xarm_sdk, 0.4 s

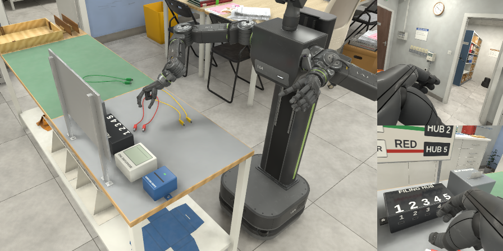R 631 -231 132, 43 33 -84, 67 -74 5, 28, tips 12 33 105, 18 73 106, 3 73 105, -8 32 49, -18 31 46. L 487 339 398, 81 -35 -46, -52 -79 -32, 81, tips 13 10 103, 18 -89 104, 3 -89 105, -11 -90 102, -24 -88 86. Base. Camera 1230 812 912, -50 -63 -60, -79 62 1
right.set_servo_cartesian([630.8, -230.5, 132.1, 176.8, -32.7, 44.0])
right.set_gripper_position(295)
right.move_thumb(12.2, 32.8, 104.6)
right.move_index(17.6, 73.3, 105.6)
right.move_middle(3.3, 73.4, 105.4)
right.move_ring(-7.9, 31.8, 49.4)
right.move_little(-17.8, 31.4, 46.0)
left.set_servo_cartesian([487.4, 339.3, 397.7, -145.6, -56.0, -62.9])
left.set_gripper_position(850)
left.move_thumb(12.6, 10.3, 103.3)
left.move_index(17.8, -89.0, 104.3)
left.move_middle(3.3, -89.5, 105.3)
left.move_ring(-10.6, -90.1, 102.1)
left.move_little(-23.6, -87.9, 85.7)
base.move(0.0, 0.0, 0.0)

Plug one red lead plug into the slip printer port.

right.set_servo_cartesian([664.4, -268.5, 63.7, 165.9, -22.8, 48.0])
right.set_gripper_position(297)
right.move_index(17.6, 73.2, 105.6)
right.move_middle(3.3, 73.3, 105.4)
right.move_ring(-8.0, 31.8, 49.5)
right.move_little(-17.6, 31.5, 46.0)
left.set_servo_cartesian([487.3, 339.4, 397.5, -145.5, -56.0, -63.0])
